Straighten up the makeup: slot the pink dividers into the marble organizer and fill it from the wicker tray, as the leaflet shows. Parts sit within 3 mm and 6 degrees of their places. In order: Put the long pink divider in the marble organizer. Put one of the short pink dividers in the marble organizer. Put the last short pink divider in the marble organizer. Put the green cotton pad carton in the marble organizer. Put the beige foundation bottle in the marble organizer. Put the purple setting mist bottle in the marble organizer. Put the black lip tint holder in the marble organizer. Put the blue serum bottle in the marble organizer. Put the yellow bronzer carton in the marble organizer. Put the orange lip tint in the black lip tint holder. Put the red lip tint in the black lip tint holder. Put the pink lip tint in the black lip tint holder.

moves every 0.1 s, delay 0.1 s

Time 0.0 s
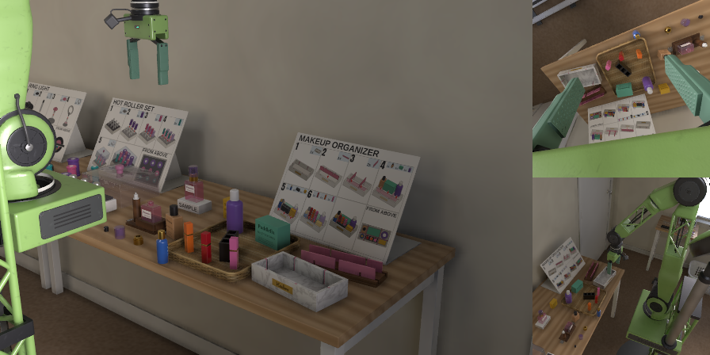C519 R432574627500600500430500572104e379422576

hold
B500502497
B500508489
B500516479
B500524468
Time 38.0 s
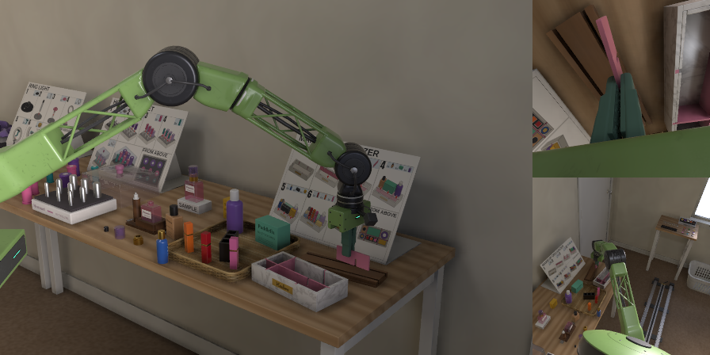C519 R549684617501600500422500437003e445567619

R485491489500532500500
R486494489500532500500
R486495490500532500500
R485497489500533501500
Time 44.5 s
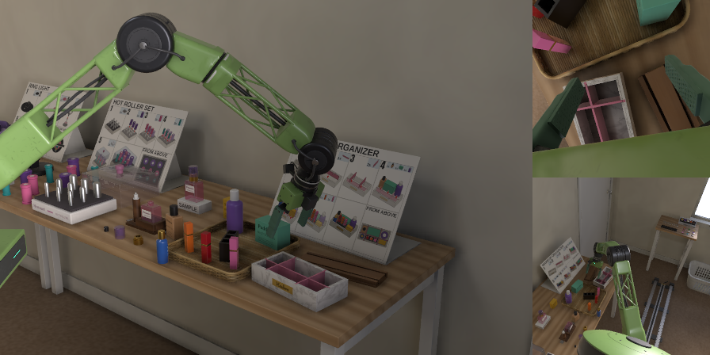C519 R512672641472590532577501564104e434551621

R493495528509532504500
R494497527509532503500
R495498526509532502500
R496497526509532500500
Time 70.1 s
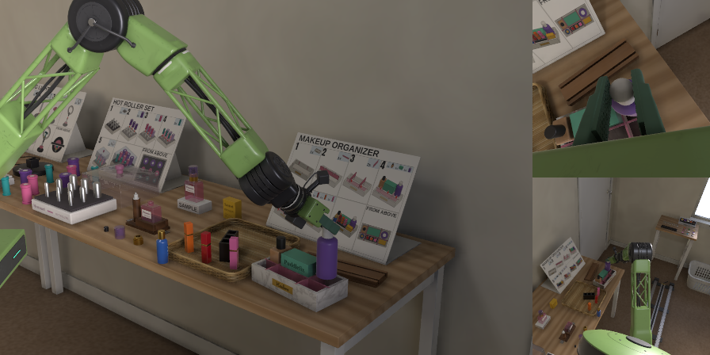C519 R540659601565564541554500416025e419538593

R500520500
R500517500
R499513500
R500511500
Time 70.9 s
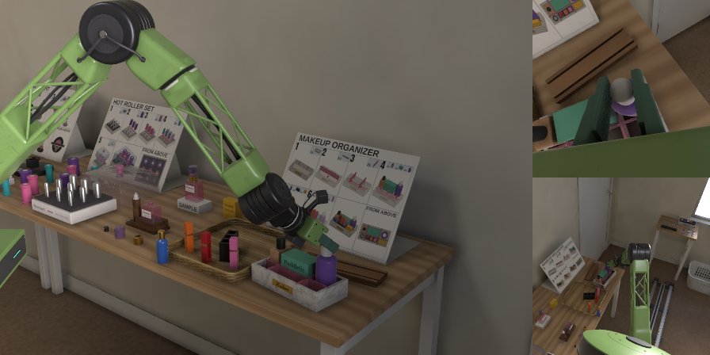C519 R540669601565564541554500416025e424543592

hold
hold
R500500500500500500515
hold
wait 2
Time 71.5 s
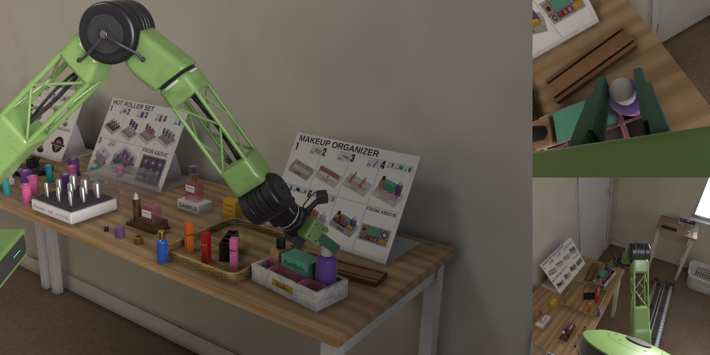C519 R540669601565564541554500416040e424543592

hold
hold
R500493500
R500484500
R497471503499501501500
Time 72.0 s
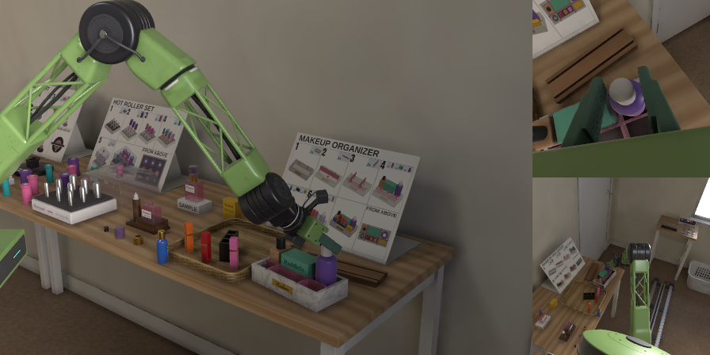C519 R540667601565564541554500416040e422541593

R492464507499503503500
R479469517497506506500
R466481526496510510540
R460491533495513512540
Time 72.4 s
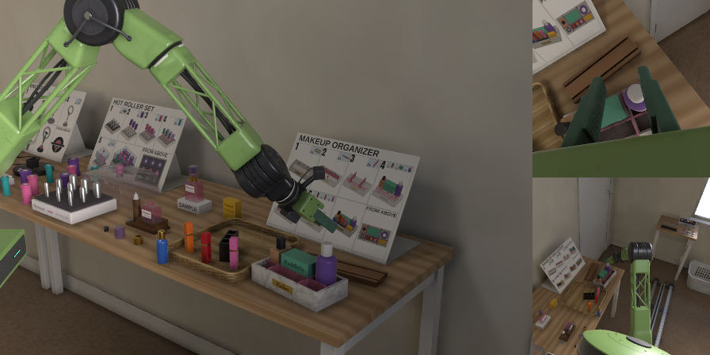C519 R534654606563569535548501412040e410529601

R459495533494515511540
R459500534495516509540
R458502534496516507540
R460504533497516505528
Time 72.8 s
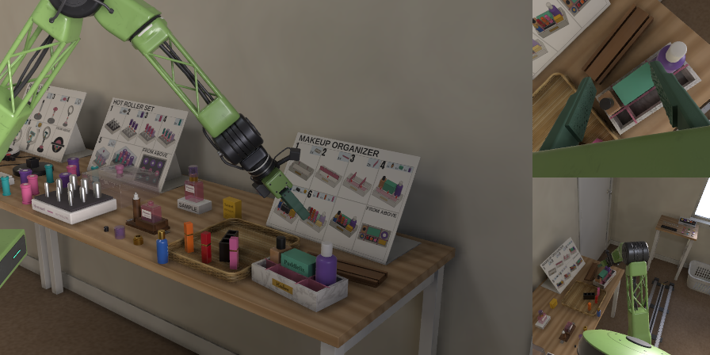C519 R517652620558580517527500404083e398518616

R462506532498515503500
R461509532499514503500
R459512533500514503500
R458516534500514503500
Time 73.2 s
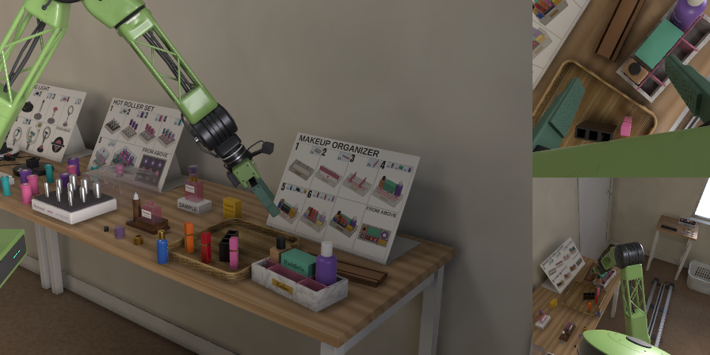C519 R501654634557582502505499400104e390513629

R458520534501513502500
R462525532501512502500
R465528529502511503500
R473532522502509504500
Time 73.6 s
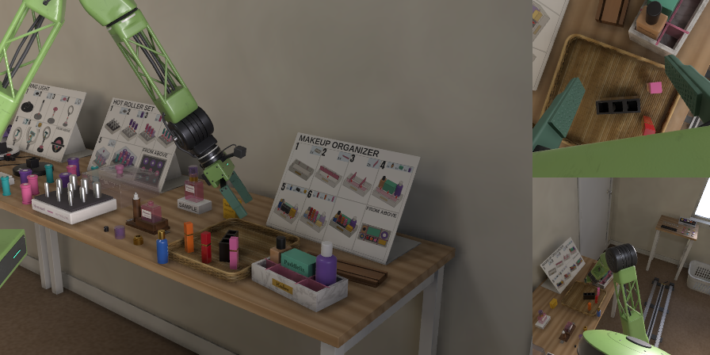C519 R484663648554584493486500401104e388513641

R481531514501506503500
R490526507500504503500
R495518503499502502500
R498510501
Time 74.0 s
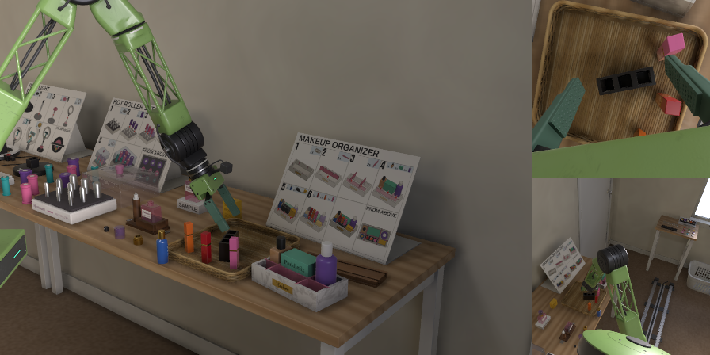C519 R477674654550586489478501402104e393517646

R499504500500500501500
hold
hold
R501506501
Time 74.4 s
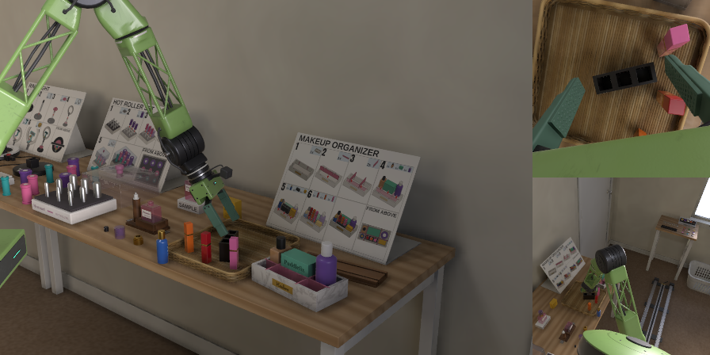C519 R476676654549587489478500403104e395518647

R502513501
R502518501
R500518500
R499514500
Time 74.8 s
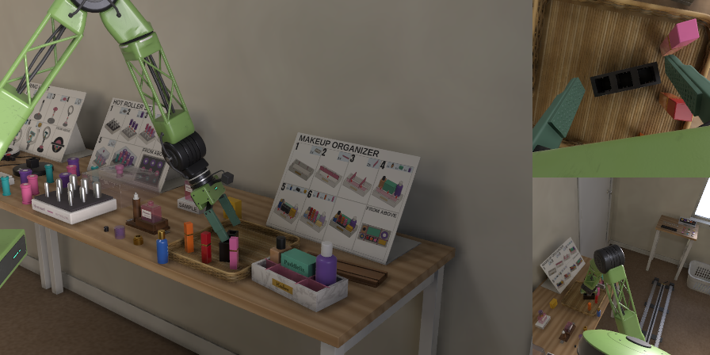C519 R477682654548587489478500403104e400522649

R500510500
hold
R500501500
hold
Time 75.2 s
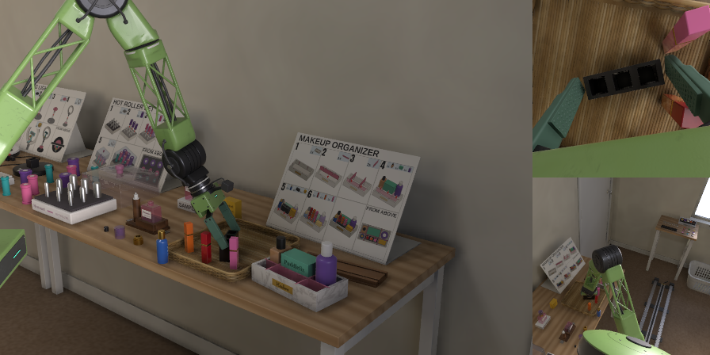C519 R477685654548587489478500403104e402524649

R500500500500500500460
R500500500500500500460
R500500500500500500460
R500500500500500500460
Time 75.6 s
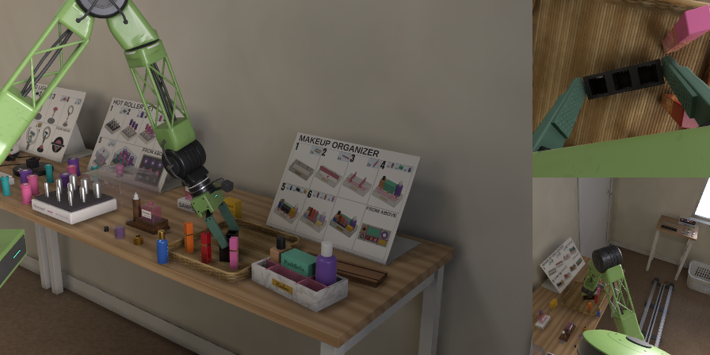C519 R477686654548587489478500403093e402524649

R500500500500500500490
R500500500500500500490
R500500500500500500490
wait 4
R500493500
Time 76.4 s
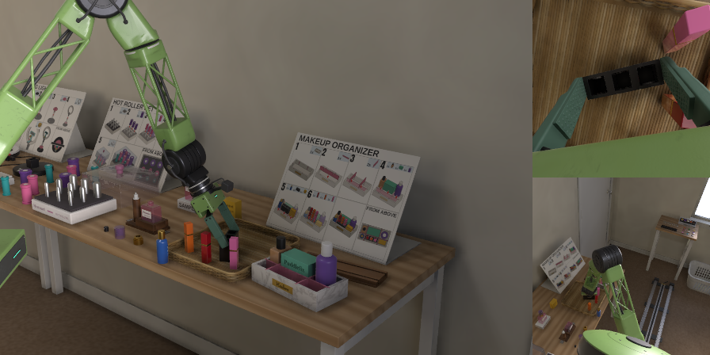C519 R477686654548587489478500402093e402524649

R500484500
R500471500
R500463500
R501454498500499499500
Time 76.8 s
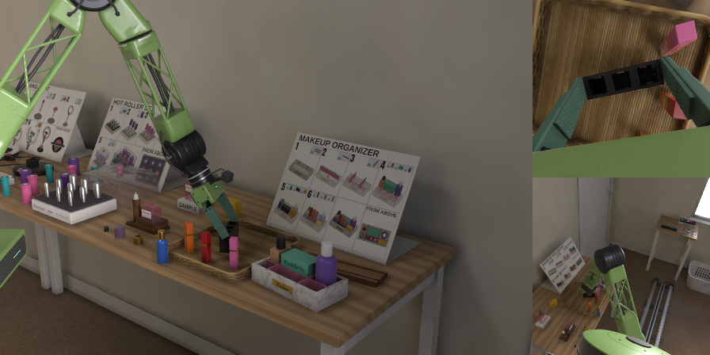C519 R477675654548587489478500403093e394518647

R504450495500497498500
R512457486500491497500
R521470476500485497500
R527482468500482498500
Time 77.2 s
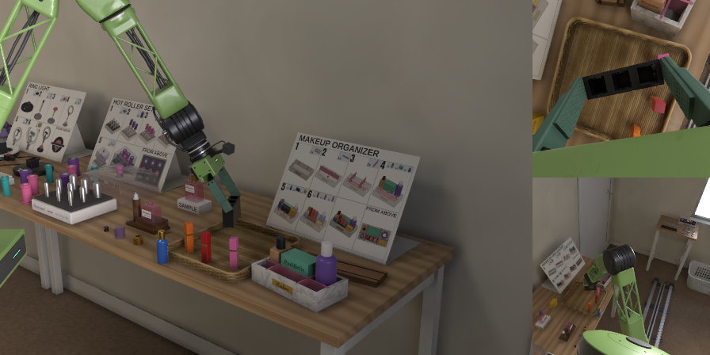C519 R480658650552585493487500401093e383510641

R527488468500482499500
R520492475500486499500
R514495484499491499500
R509496490499494498500
